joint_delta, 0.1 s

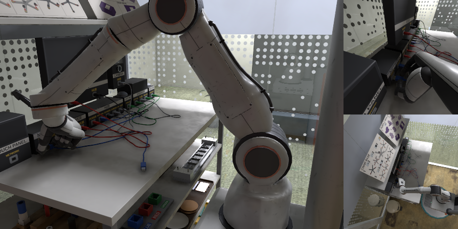R joints -10 26 103 -79 52 140, 754 -28 15, 54 4 -84, 7 -100 0, 2, tips 25 50 154, 26 82 156, 9 64 89, -14 61 79, -31 59 72. Torso joints 442. Base. Camera -1 608 415, 40 -87 -30, -91 -42 -1

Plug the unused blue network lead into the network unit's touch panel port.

R500502498500500500498t502509497i502491496m500500500r500500500l501500500 B500500500
